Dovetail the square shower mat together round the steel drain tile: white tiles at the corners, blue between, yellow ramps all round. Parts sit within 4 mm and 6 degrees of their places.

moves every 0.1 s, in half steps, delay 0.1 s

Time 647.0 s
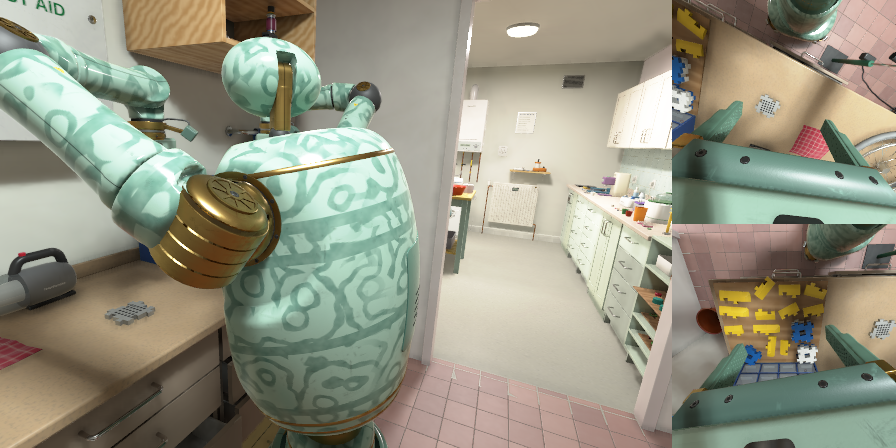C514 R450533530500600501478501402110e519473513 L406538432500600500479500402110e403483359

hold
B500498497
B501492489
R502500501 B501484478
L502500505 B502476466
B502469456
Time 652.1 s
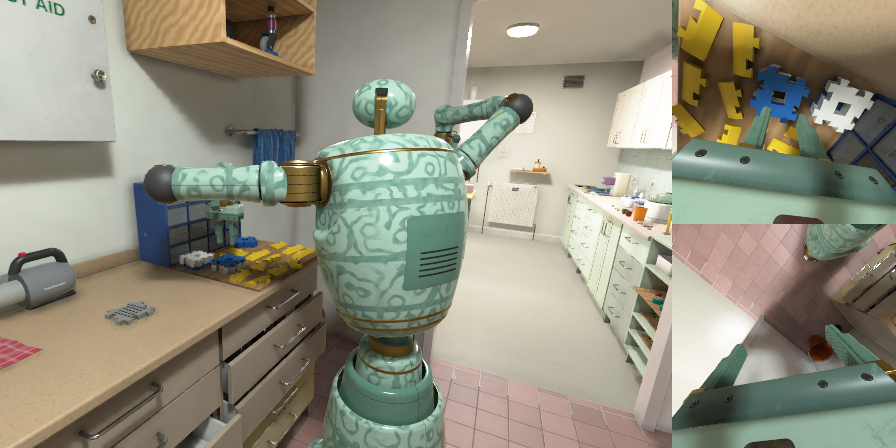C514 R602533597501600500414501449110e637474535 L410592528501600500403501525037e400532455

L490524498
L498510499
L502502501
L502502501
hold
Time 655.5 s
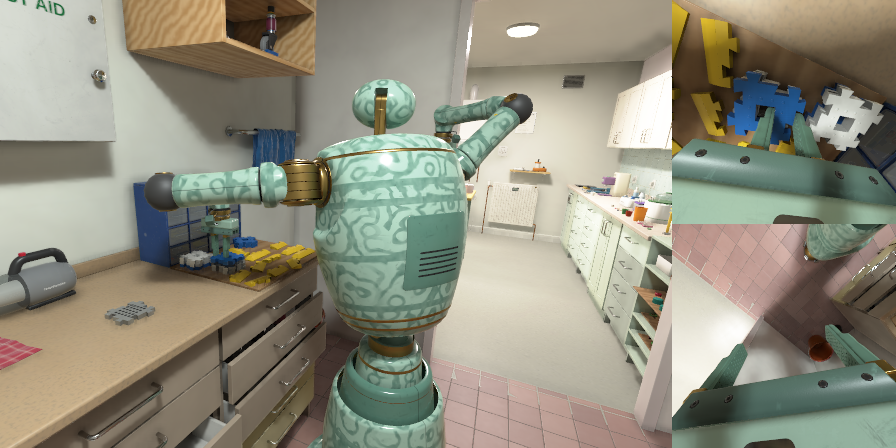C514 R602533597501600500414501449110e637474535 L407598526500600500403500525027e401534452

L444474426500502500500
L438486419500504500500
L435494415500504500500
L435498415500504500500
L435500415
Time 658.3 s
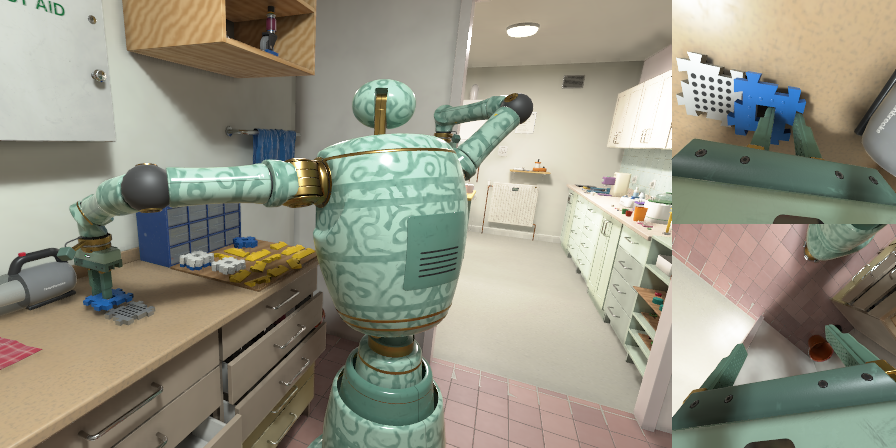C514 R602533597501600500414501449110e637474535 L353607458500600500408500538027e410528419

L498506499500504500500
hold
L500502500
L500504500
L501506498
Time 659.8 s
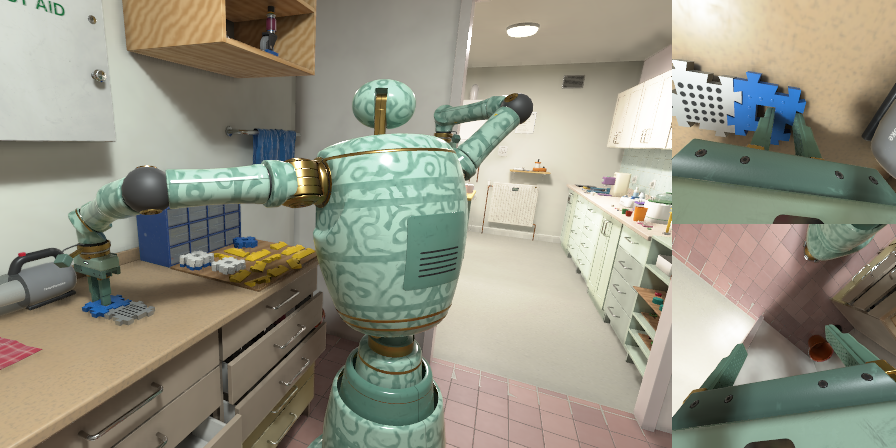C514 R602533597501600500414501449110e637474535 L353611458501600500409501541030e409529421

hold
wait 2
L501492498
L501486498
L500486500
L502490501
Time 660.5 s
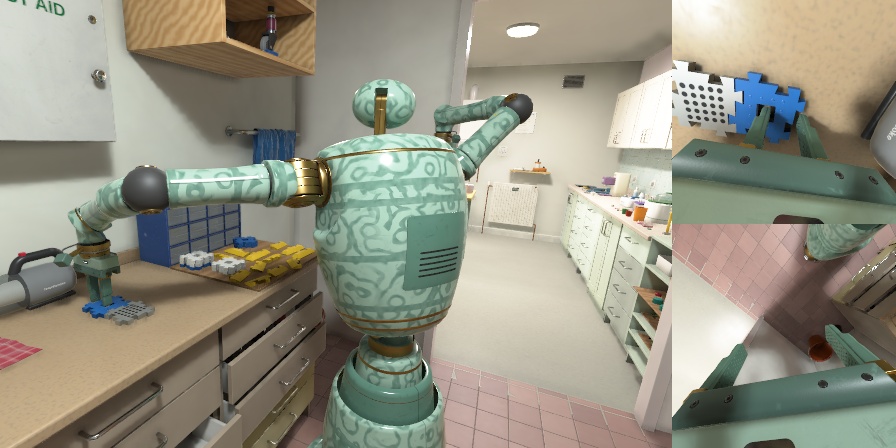C514 R602533597501600500414501449110e637474535 L353609458500600500409500541037e410529420

hold
hold
hold
L501478498
L505456498
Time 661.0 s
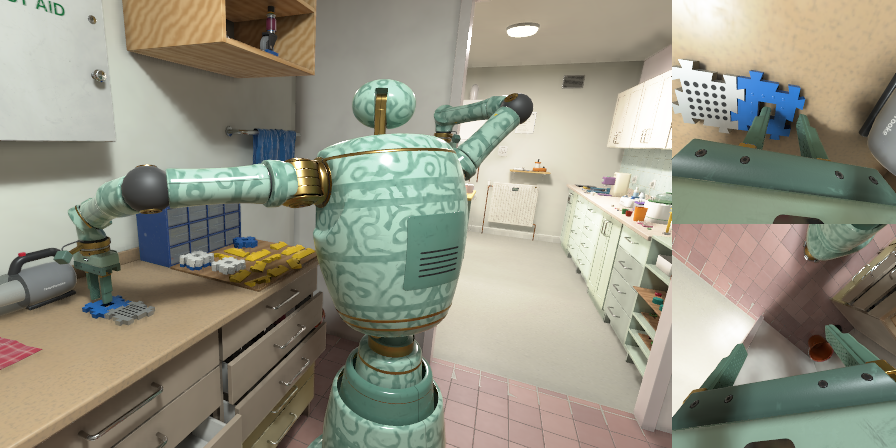C514 R602533597501600500414501449110e637474535 L353607458501600500409501541037e410528419

L522436495
L540434499500502500500e524488458
L554456531501506498500
L562484570499510497500
L562500595498514499500
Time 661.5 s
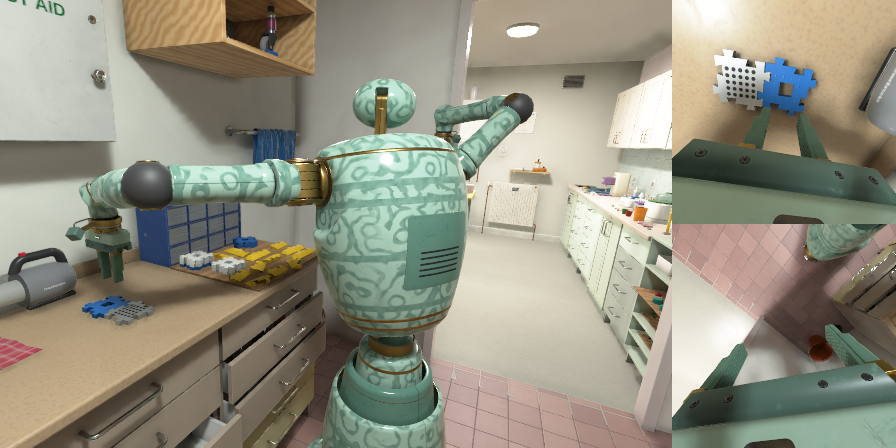C514 R602533597501600500414501449110e637473535 L364594464500600500410501544037e414526413

L557500601500516500500
L553498599501516498500
L553500599501514498500
L553500601501514498500
L552500599500516500500
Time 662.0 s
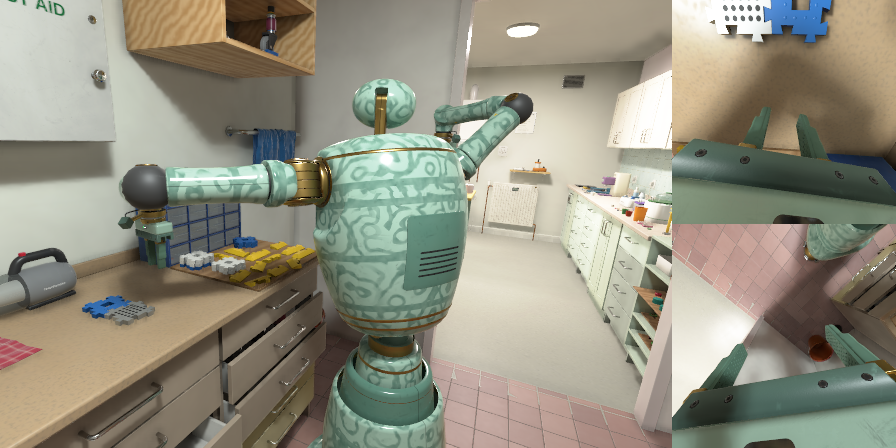C514 R602533597501600500414501449110e637473535 L378595491501600499417501556037e407529426

L551498600500516500500
L549498600502516501500e477508575
L547500599502516501500e480508581
L548498601500516500500
L550500602501516498500
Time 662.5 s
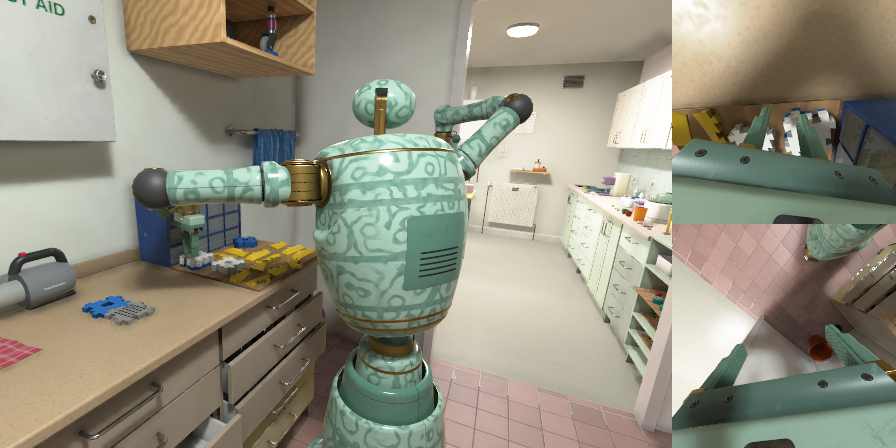C514 R602533597501600500414501449110e637473535 L392595519500600499427501568037e401533447

L548498601502516501500
L546498600502514501500
L546498600502514501500
L547498603502516501500
L545498602502516501500
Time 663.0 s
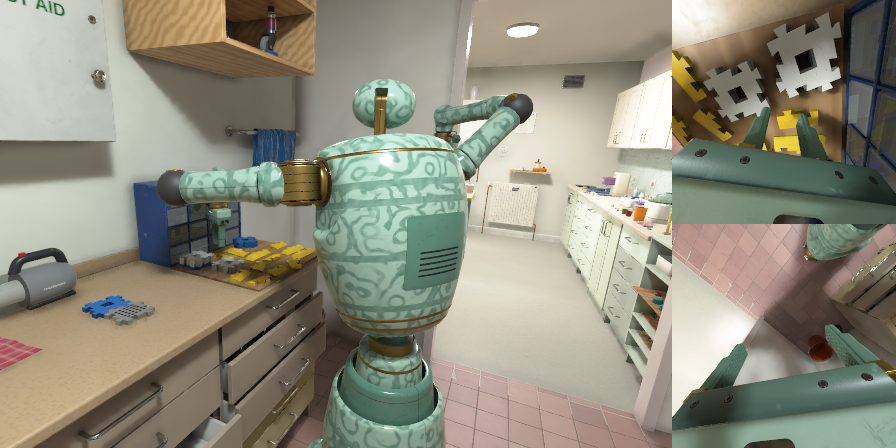C514 R602533597501600500414501449110e637473535 L405595546500600499437501578037e402535474

L545498604500516500500
L544500601500516500500
L542500605502514501500
L537498603504510502500
L518500596
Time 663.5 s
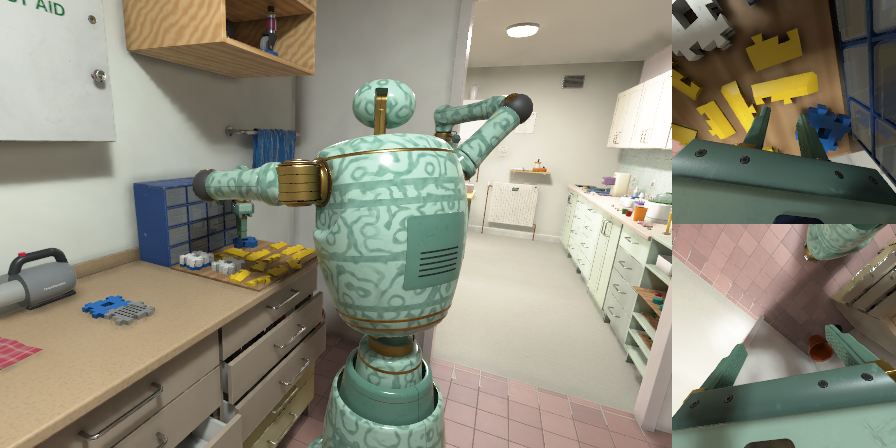C514 R602533597501600500414501449110e637473535 L417595575500600499448501585037e415537502

L497504584
L487518553
L484530521502500501500
L488526503
L494514499
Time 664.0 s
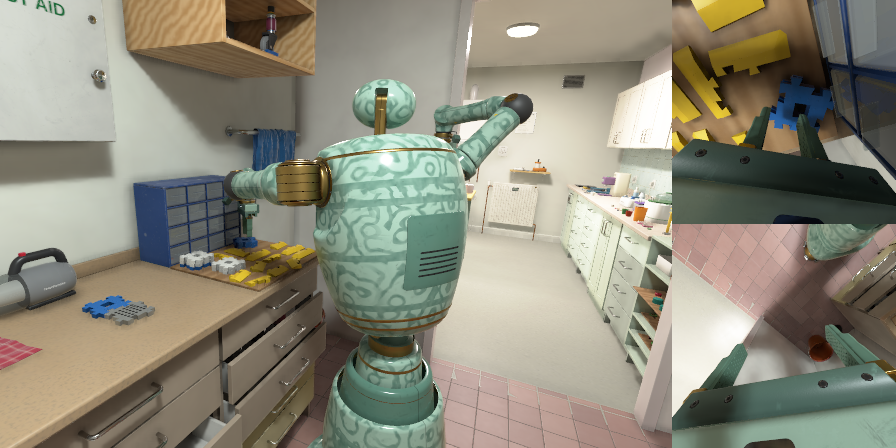C514 R602533597501600500414501449110e637474535 L415600587501600499449501586037e428539516

hold
L498502499
hold
hold
hold
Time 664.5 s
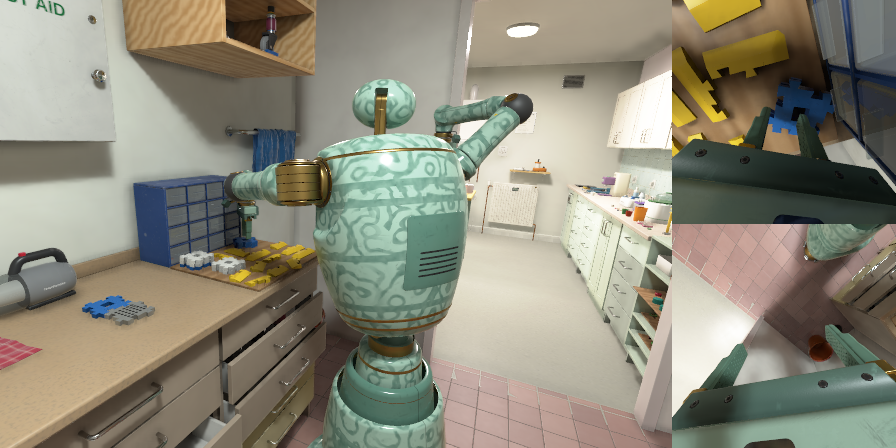C514 R602533597501600500414501449110e637474535 L415601587500600500448500586037e428540516

L500506500
L500514500500498500500
L500520500
L503522499
L503520499
L500514500
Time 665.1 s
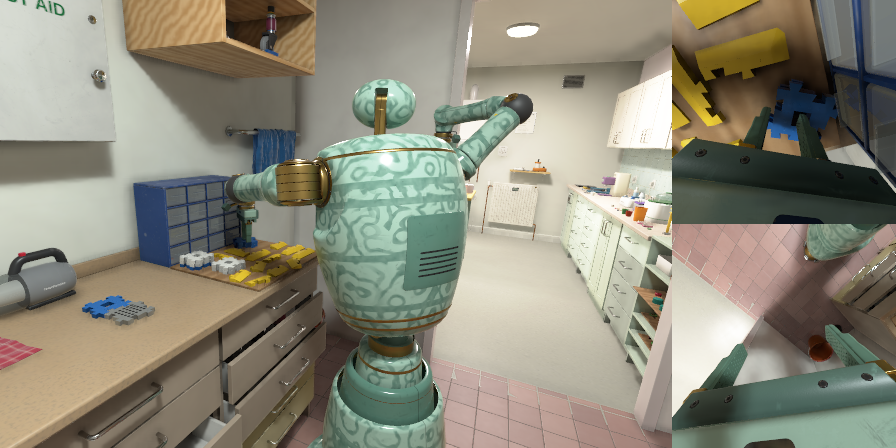C514 R602533597501600500414501449110e637474535 L415605587500600500448501585037e429542516

L500508500
hold
hold
L499498497500500500476
hold
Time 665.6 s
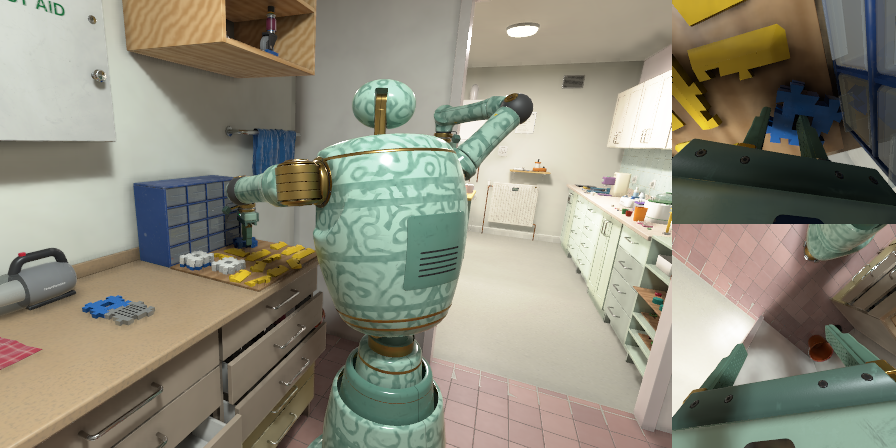C514 R602533597501600500414501449110e637474535 L415607587500600500448500585037e430543516

hold
hold
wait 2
L500480496
L497460488e475476482
L490446465500504500500e448470456
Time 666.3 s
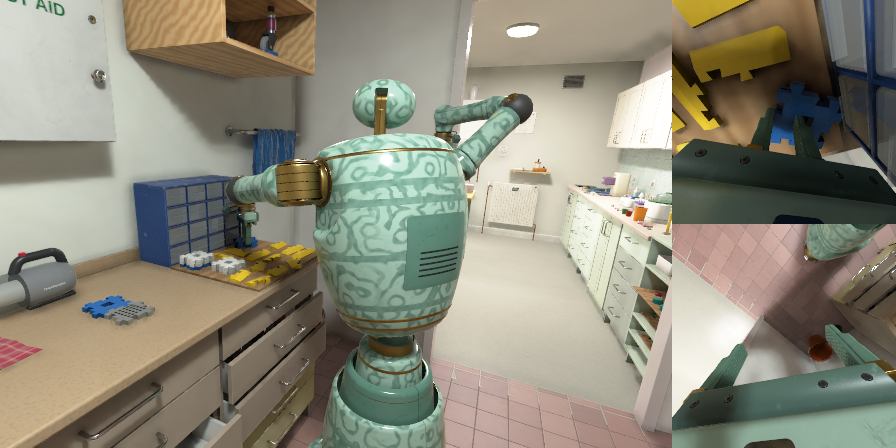C514 R602533597501600500414501449110e637473535 L415604586500600500448500585027e427541515

L483442437500508500500e429476430
L472448417503510503500e420478406
L472468399502514501500
L470492392499516497500
L471500394499516497500
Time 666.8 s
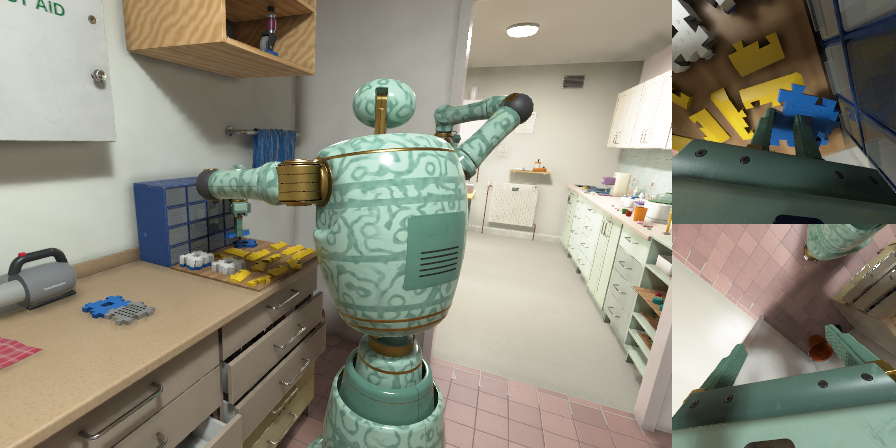C514 R602533597501600500414501449110e637473535 L409594566500600501456499590027e408537491

L471500394498518499500
L471498394498518499500
L471500394498518499500
L470500394500518500500
L470498394500518500500
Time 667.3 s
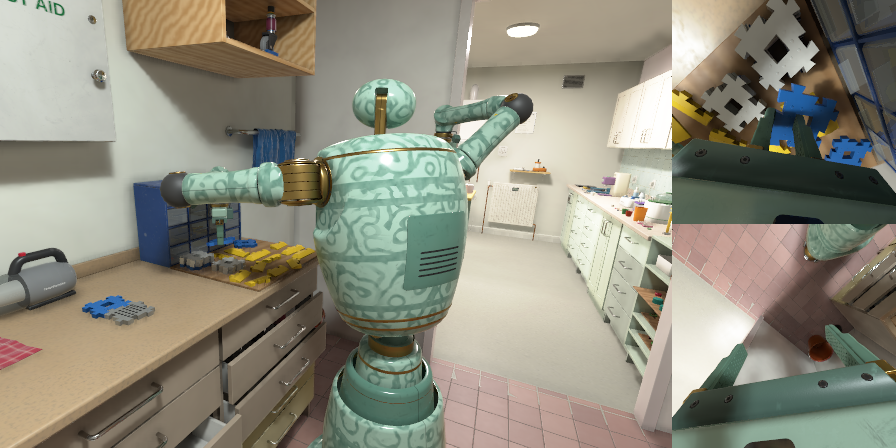C514 R602533597501600500414501449110e637473535 L401594539500600500471500596027e401536463

L470498394498518499500
L471498396498518499500
L471500396500518500500
L471500394500516500500
L471498394500516500500
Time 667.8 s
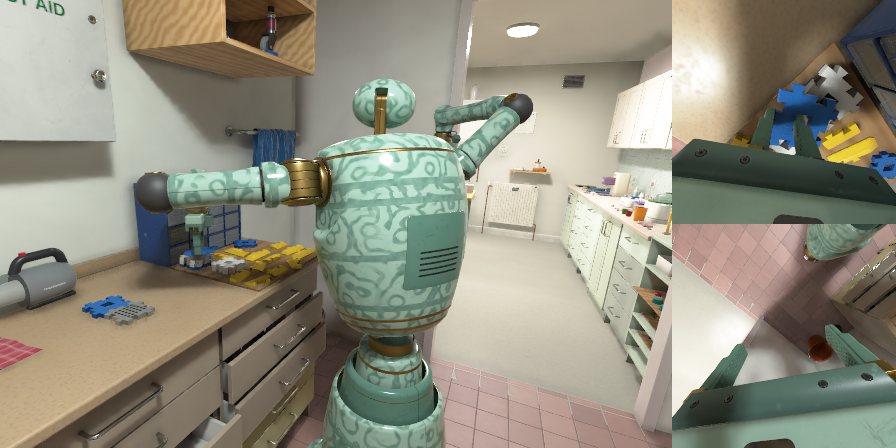C514 R602533597501600500414501449110e637473535 L393594511500600500488500599027e403532436

L471498396500518500500
L471500396500518500500
L470500398498518499500
L472498399498518499500
L471498396500516500500e543478436
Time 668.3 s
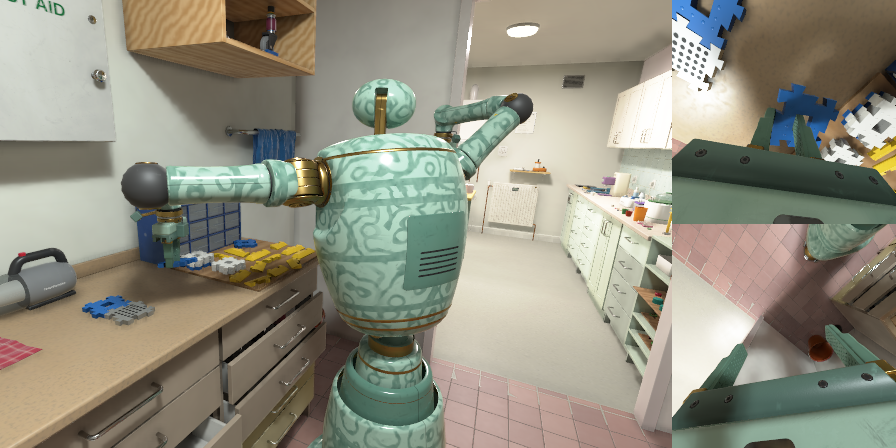C514 R602533597501600500414501449110e637473535 L384594483500600500504500600027e413525415

L471498396500516500500
L472500397500518500500
L471500396500518500500
L470498398500518500500
L472498399500518500500
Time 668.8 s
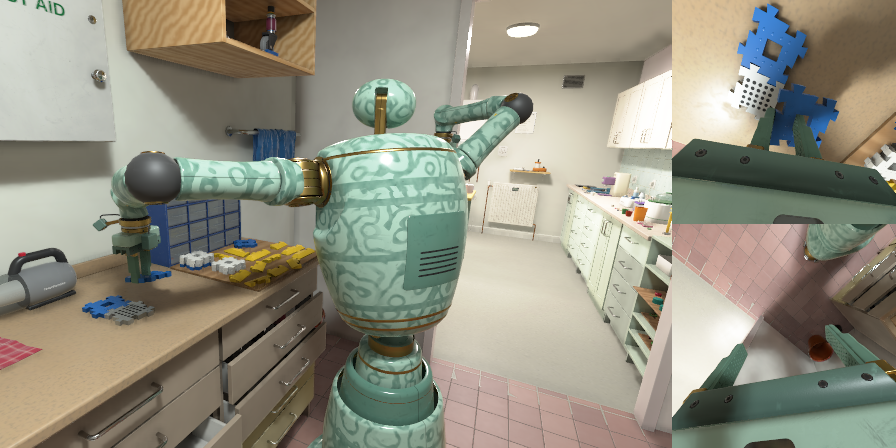C514 R602533597501600500414501449110e637473535 L376594455500600500520500598027e424520401

L472504397500516500500e534502469
L472512399500514500500e530510474
L473528411499512502500
L479542426499508502500
L487544452
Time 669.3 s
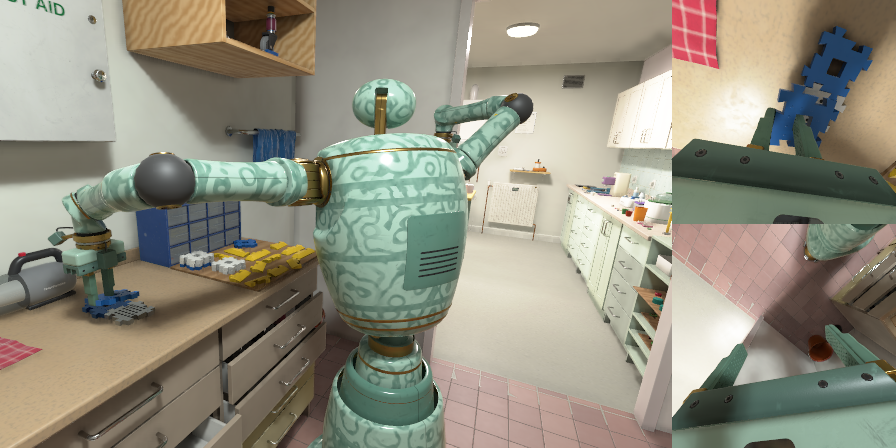C514 R602533597501600500414501449110e637473535 L369599429500600500533500594027e430522396

L494538480500502500500
L498526495
L500512500
L500506500
hold
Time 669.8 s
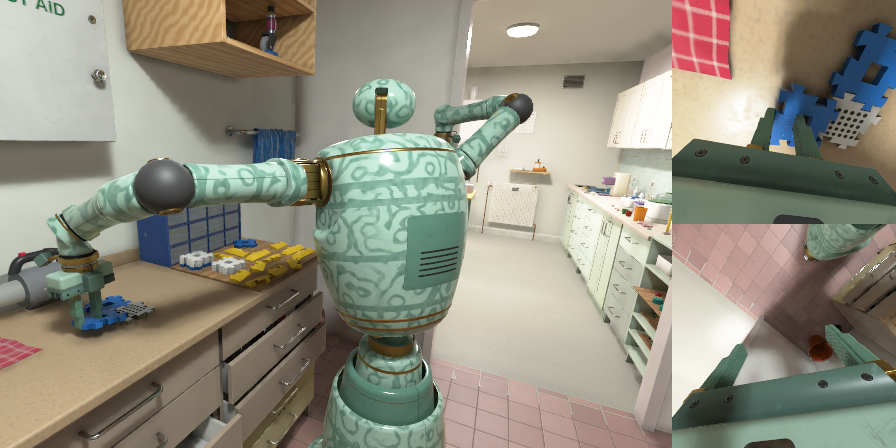C514 R602533597501600500414501449110e637473535 L368606424500600501534499594027e429524396

hold
hold
hold
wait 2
L498504499507500503500
L496508498515500507500
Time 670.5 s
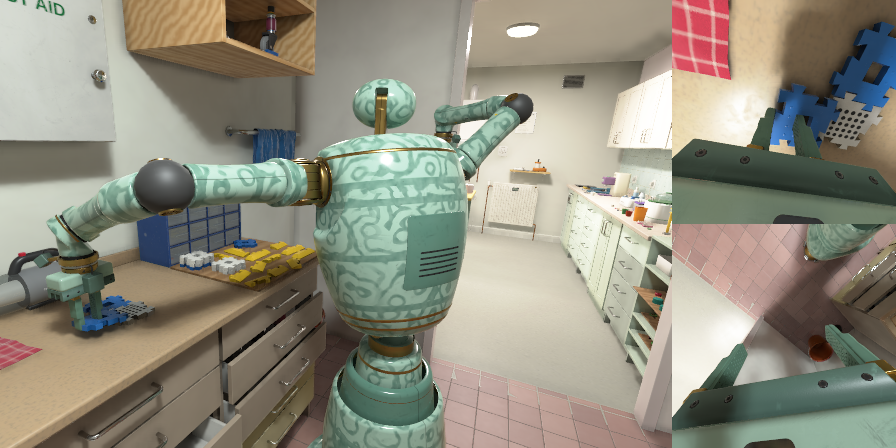C514 R602533597501600500414501449110e637473535 L367606424500600503535497594026e430524396

L496508498516498508500
L498506499515500507500
L500504500510500502500
L500502500
L500502500502500501500
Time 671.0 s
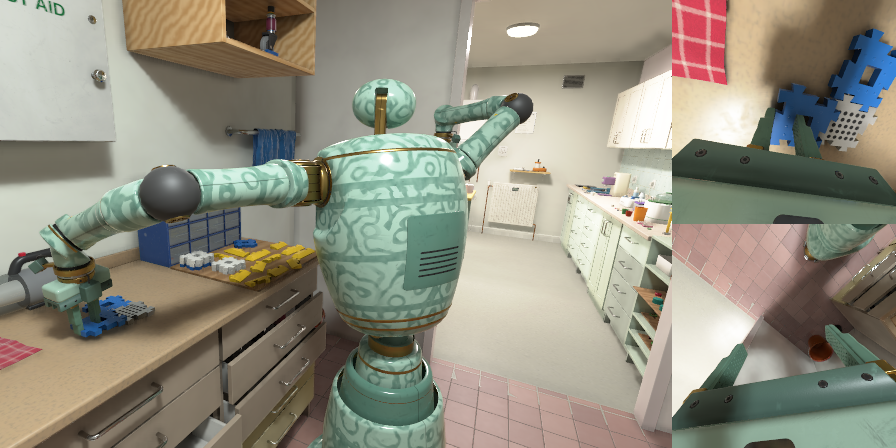C514 R602533597501600500414501449110e637473535 L367608424496599513534489593026e433526394

L500502500
L501504498
L501506498
L501506498
L501506498
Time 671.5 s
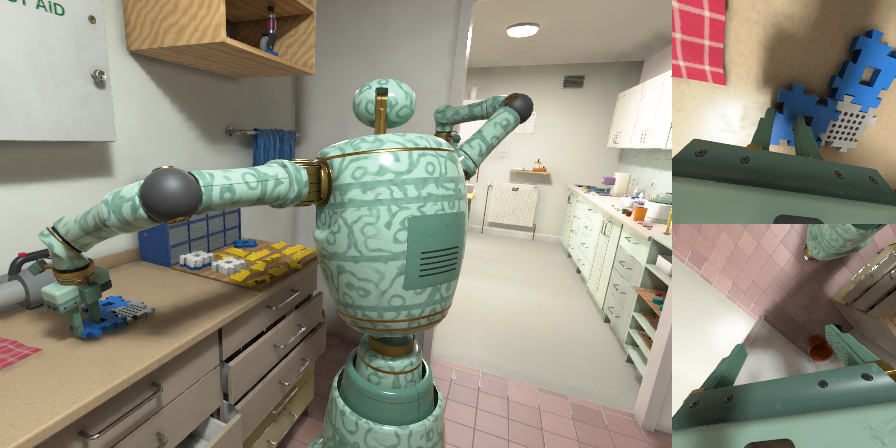C514 R602533597501600500414501449110e637473535 L367609424495599515534488593026e433527394

hold
hold
L501504498496500500500
L502504496
L501504498496502500500
hold
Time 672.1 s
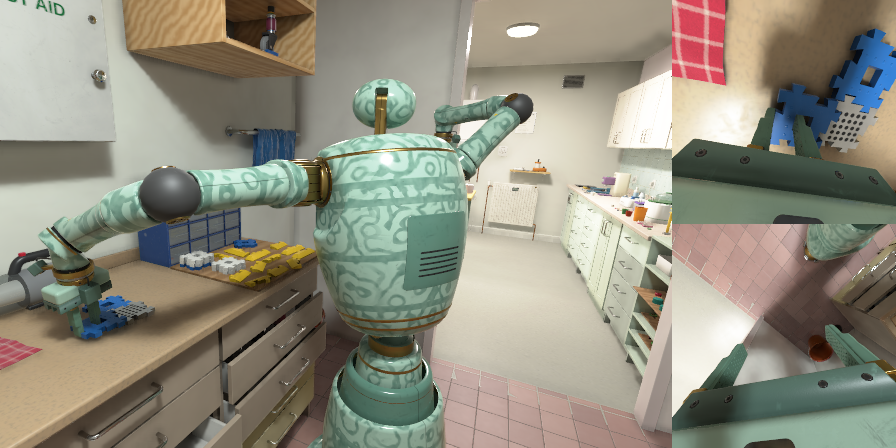C514 R602533597501600500414501449110e637473535 L367609424496599514534488593026e433527394

hold
L498504499
L499504497
L500504496
L501502498
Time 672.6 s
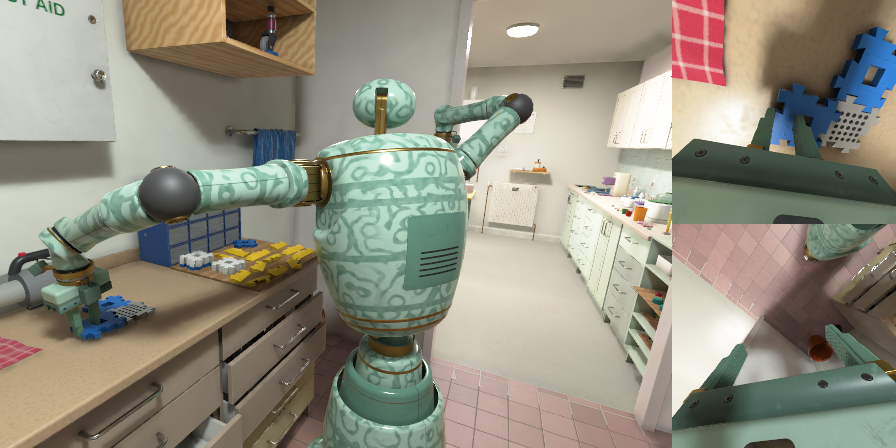C514 R602533597501600500414501449110e637473535 L367610423496599513535490593026e432526394

L502500501
hold
L500500500
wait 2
L500506500
L500512500500500500511
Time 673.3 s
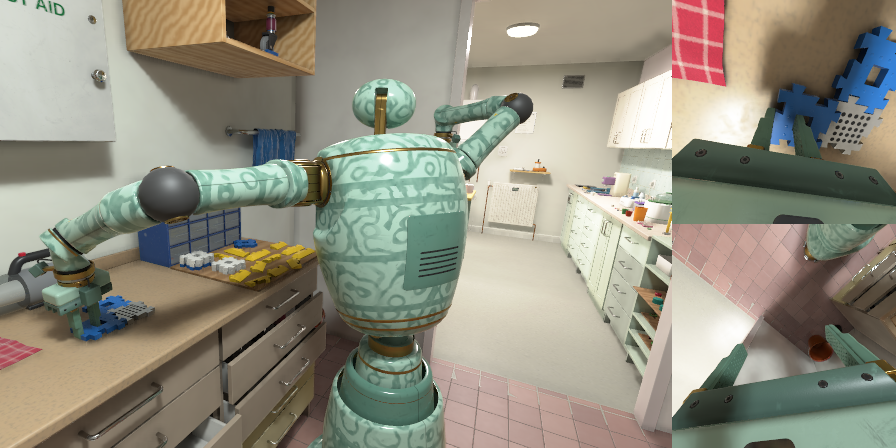C514 R602533597501600500414501449110e637473535 L367610423496599513535490593026e432527394

L500510500
hold
hold
L499504497
L499494497
L499482497
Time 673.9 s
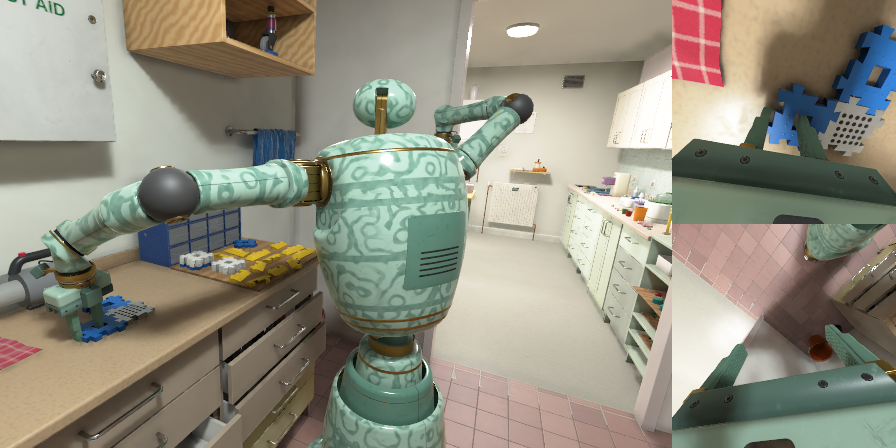C514 R602533597501600500414501449110e637473535 L367611424496599512535490593037e432527394

L500480500
L503486499
hold
L500498500
hold
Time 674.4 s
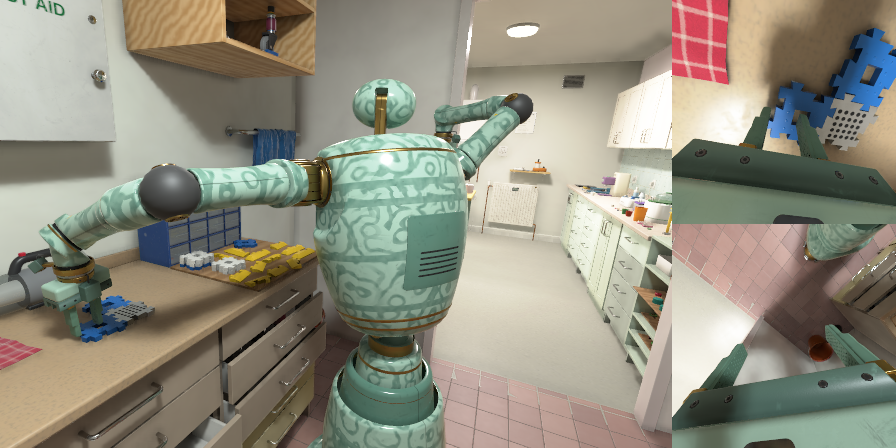C514 R602533597501600500414501449110e637473535 L367608423496599513535490593037e433526394

hold
L501480503
L503462512497498501500e510492493
L514450537497496501500
L523448565498492499500
L531462587498488499500
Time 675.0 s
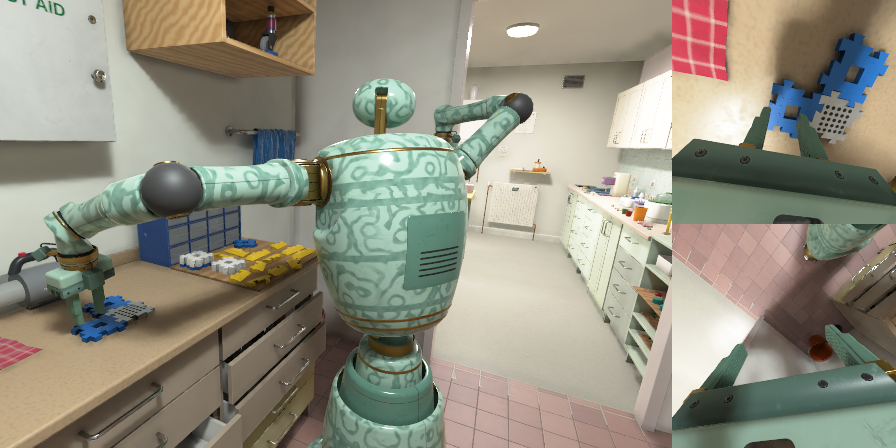C514 R602533597501600500414501449110e637473535 L369599429495599511533491594037e434522393

L535480597498484499500
L535492602499482497500
L537498603497482497500e462502531
L537500605496482498500e456508537
L537498603498482499500e454510543
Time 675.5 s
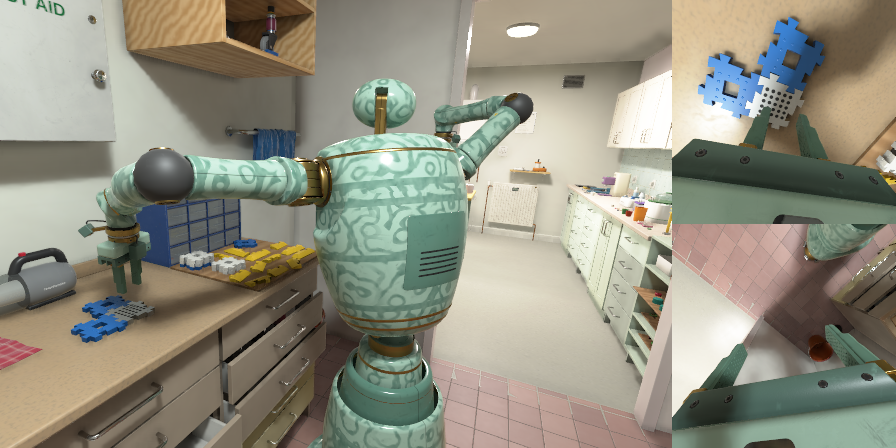C514 R602533597501600500414501449110e637473535 L378596456494600508518493598037e426520400

L537498603499480497500e451514550
L535498602499480497500e450518556
L537500603498482499500e449526563
L537500603498482499500
L536498604498480499500
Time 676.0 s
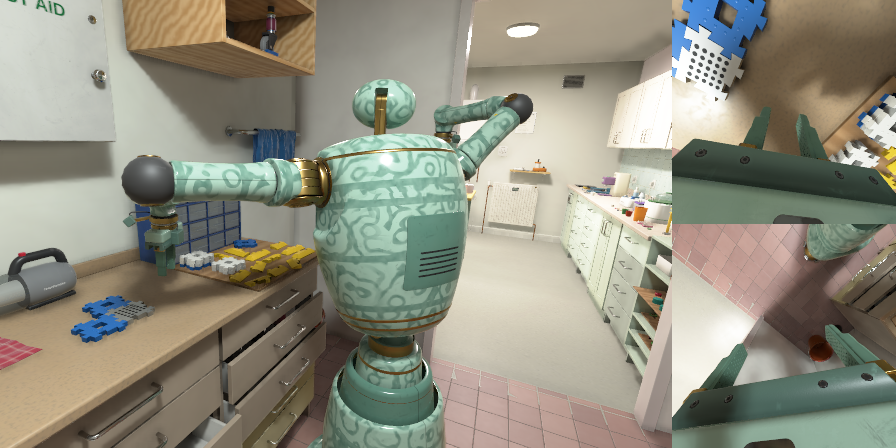C514 R602533597501600500414501449110e637473535 L388595484494600505501495600037e412526416

L536500604499480497500
L536500604499482497500
L537498603498482499500
L535498602498482499500
L535498602501482498500
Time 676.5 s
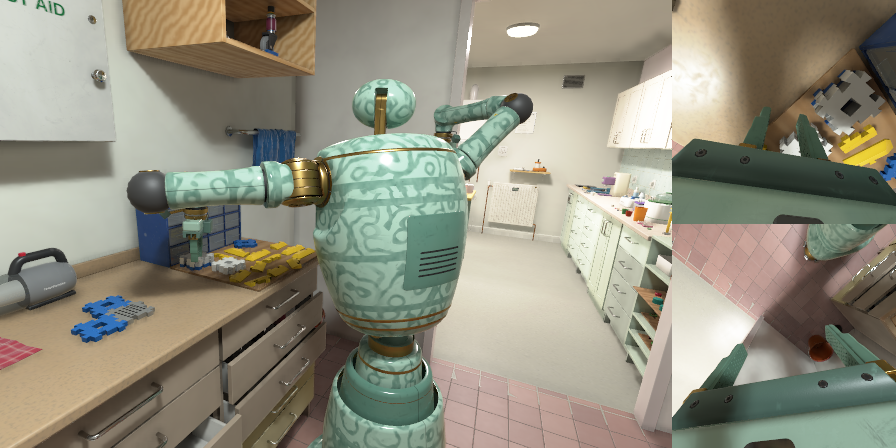C514 R602533597501600500414501449110e637473535 L398595512496600502483497599037e402535441

L536500604501480498500e489512605
L537498605499480497500
L535498602498482499500
L534500604500482500500
L533498605501482498500
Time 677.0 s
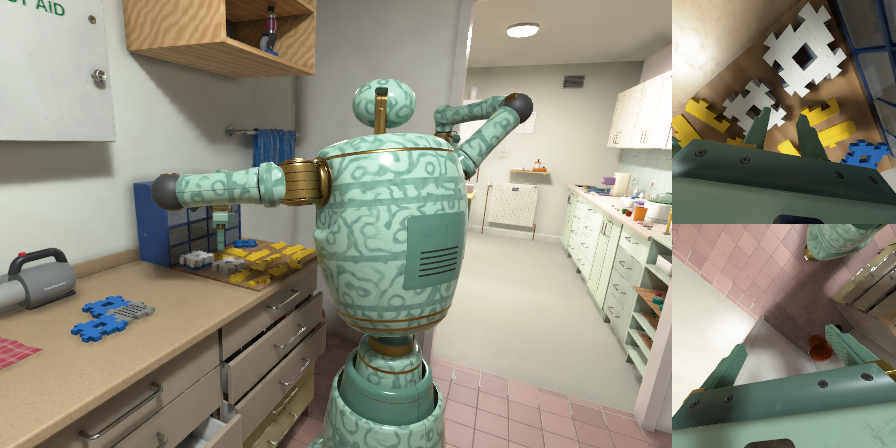C514 R602533597501600500414501449110e637473535 L407595541497600500466499594037e402537471

L533498605501482498500
L533498605501482498500
L531498605501484498500
L529500606501486498500
L520500606502490501500
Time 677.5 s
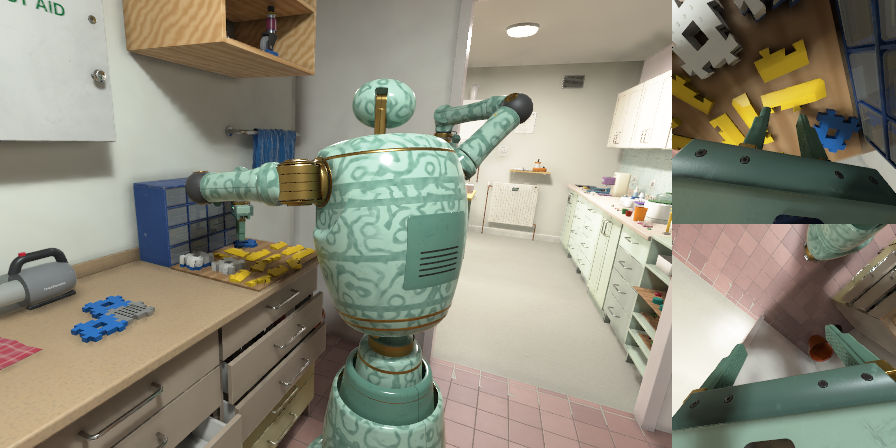C514 R602533597501600500414501449110e637473535 L416595569500600499451501587037e414538500

L497512589
L478526567502498501500
L477538536
L485540513
L491528500
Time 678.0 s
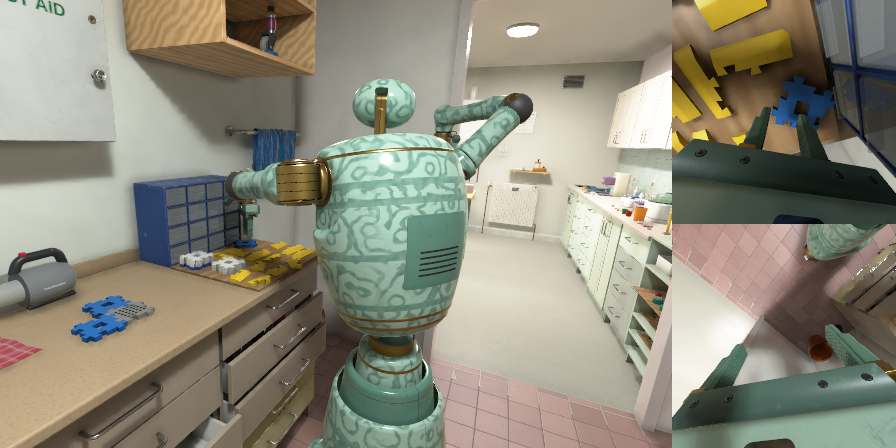C514 R602533597501600500414501449110e637473535 L416601587500600498448502585037e430540517

L496514498
L498504499
L498502499
hold
hold
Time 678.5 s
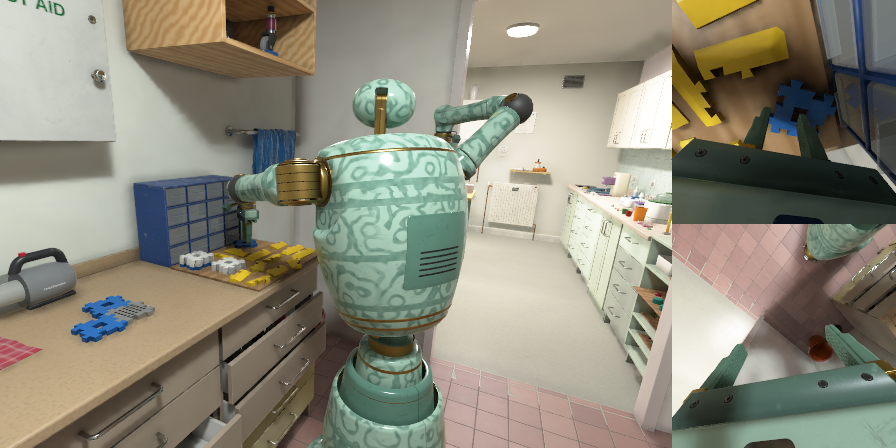C514 R602533597501600500414501449110e637473535 L415605587500600499448501585037e430541517

hold
L501504498502506501500
L499508497503510499500
L499514497
L498518499
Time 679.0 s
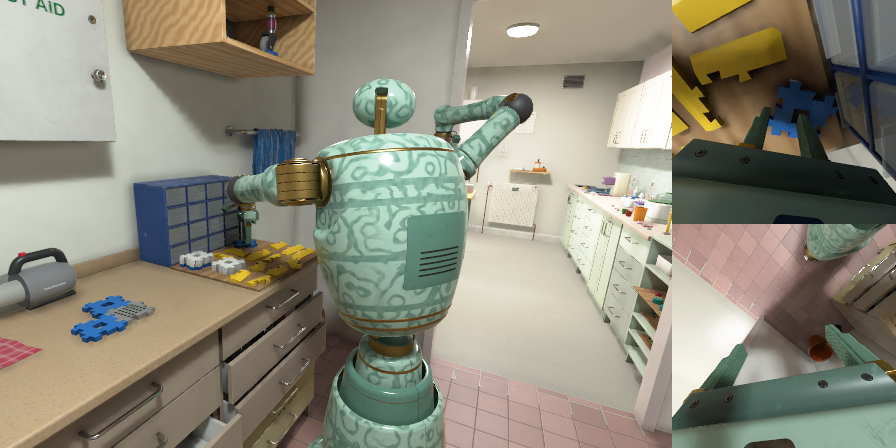C514 R602533597501600500414501449110e637473535 L415606587500600500452500588037e429543516

L500520500
L500516500
hold
hold
L501498498502502501476
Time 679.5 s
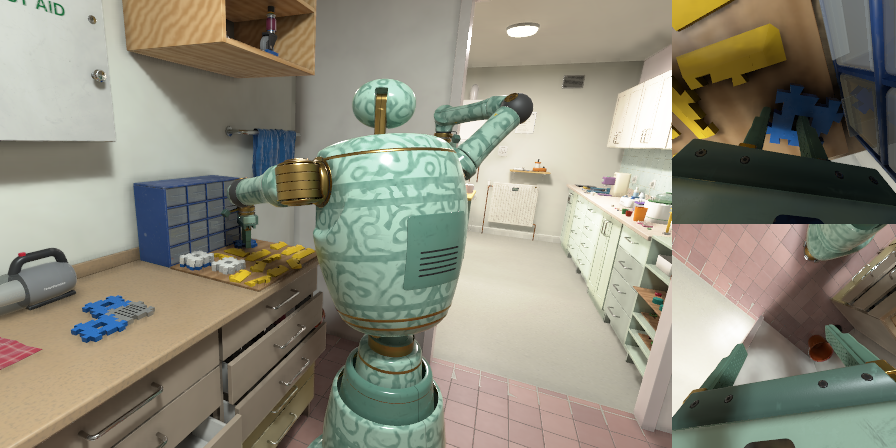C514 R602533597501600500414501449110e637473535 L415610587500600500452500588037e431544517

hold
L501500498500500500500
hold
hold
hold
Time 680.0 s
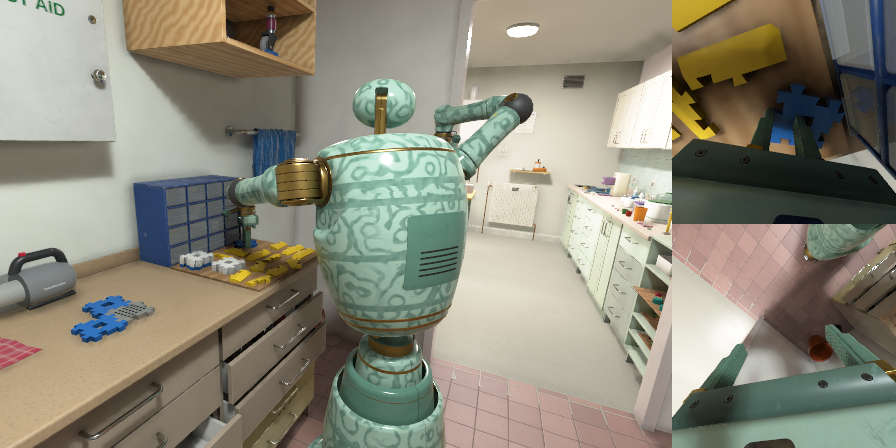C514 R602533597501600500414501449110e637473535 L415610587500600500452500588027e430544516

L503496497
L509492495
L518486490
L524480487
L515462483500496500500e469480477
L501446478500490500500e464468473
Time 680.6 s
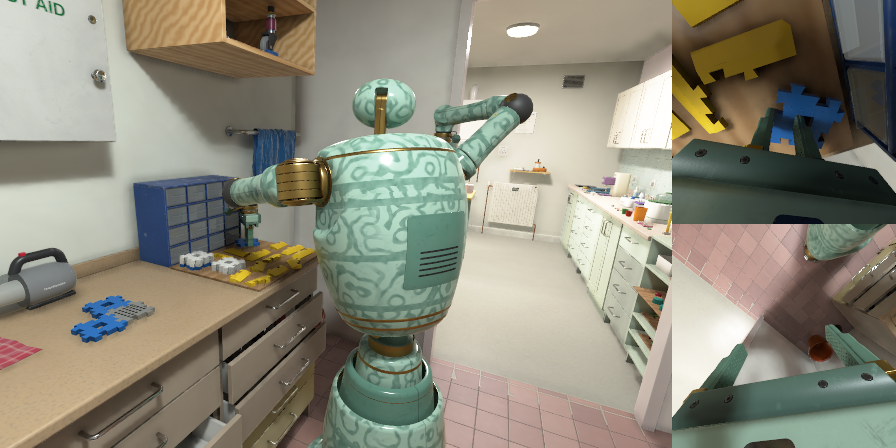C514 R602533597501600500414501449110e637473535 L419607585500600501452499588027e424543512

L490444460501480498500
L484454440499470497500
L481468432499464497500
L482480434498462499500
L481490436498460499500
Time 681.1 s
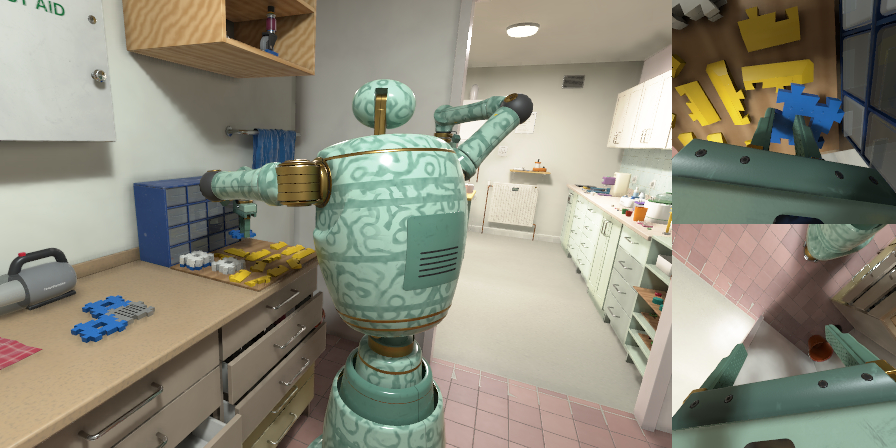C514 R602533597501600500414501449110e637474535 L415595572500600501432499574027e411536497

L481494436500462500500
L482498434500462500500
L482500434498462499500
L482498434499460497500
L481498436501462498500
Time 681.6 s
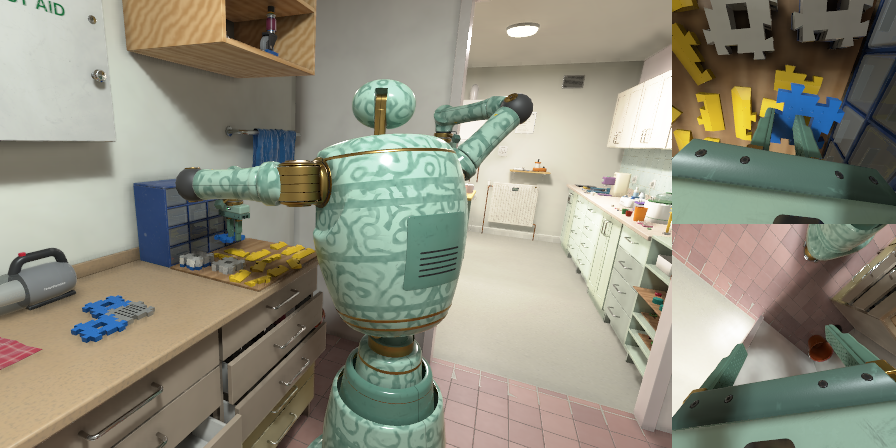C514 R602533597501600500414501449110e637474535 L410594555499600501411499545026e404534480

L481500436500462500500
L481500436498462499500
L483498437498462499500
L483498437500462500500
L482498434500462500500
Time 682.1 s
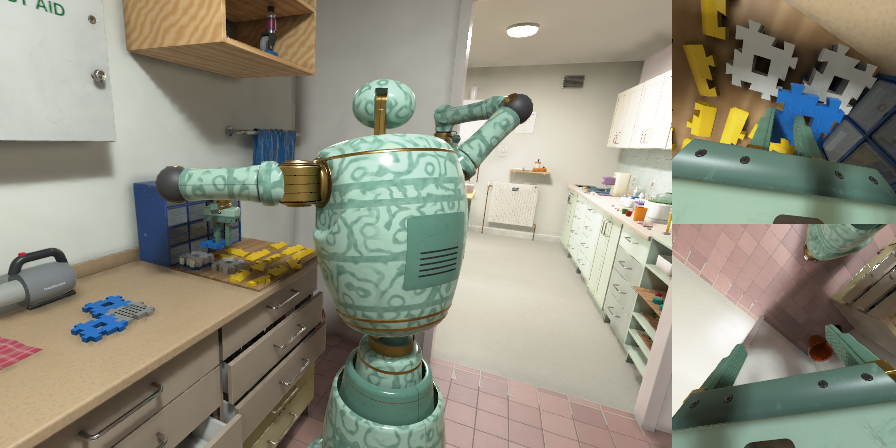C514 R602533597501600500414501449110e637474535 L405594538500600501401499511026e401532463

L483498437498462499500
L483500437498462499500
L483500437500464500500
L484500435500464500500
L483498437500462500500
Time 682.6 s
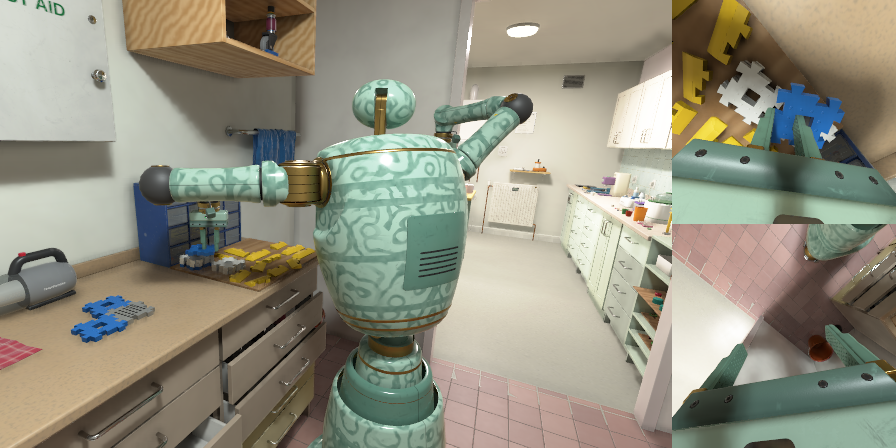C514 R602533597501600500414501449110e637474535 L400594521499600501403500476026e401531446

L481498436500462500500
L481500436498462499500
L483500437498462499500
L483500437500462500500
L483498437500462500500
